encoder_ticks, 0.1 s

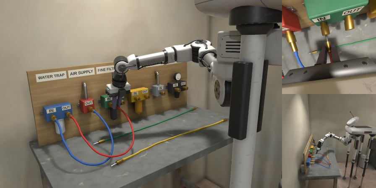R joints 39 105 -95 102 -94 73 66, 811 106 158, 34 0 -94, -1 -100 0, 14. Torso joints 636. Base. Camera -156 637 488, 79 -56 -24, -59 -81 -4
2490,3247,965,3206,976,2880,2795,14,636,0,0,2048

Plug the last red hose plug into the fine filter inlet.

2475,3241,960,3171,977,2879,2775,0,636,0,0,2048
